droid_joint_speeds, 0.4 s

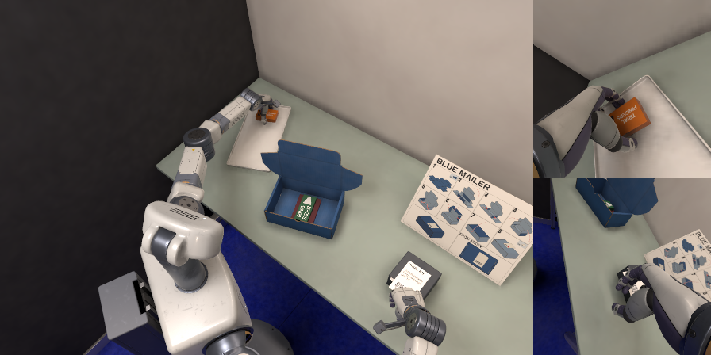R joints 72 59 -77 103 99 -58 -32, 525 -200 107, 0 -1 -100, 34 94 -1, 26, tips 15 26 125, 24 67 126, 6 68 125, -10 40 66, -21 39 59. L joints 54 66 -57 37 66 -43 27, 533 786 18, 1 1 -100, -63 -77 -1, 73, tips 15 -3 124, 23 -91 125, 7 -90 125, -10 -40 66, -22 -39 59. Torso joints 681. Base. Camera 163 -459 1352, 14 57 -81, 91 -40 -12

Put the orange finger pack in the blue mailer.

[0.00, 0.00, 0.00, 0.00, 0.00, 0.00, 0.00, 0.73, 0.000, 0.000, 0.000, 0.000, 0.000, 0.000, 0.000, 0.000, 0.000, 0.000, 0.000, 0.000, 0.000, 0.000, 0.000, 0.02, -0.01, 0.00, -0.03, 0.00, -0.01, -0.02, 0.61, 0.000, -0.016, 0.000, 0.000, 0.026, 0.003, 0.002, 0.038, 0.002, 0.000, 0.000, 0.000, 0.000, 0.000, 0.000, 0.000, 0.000, 0.000, 0.000]
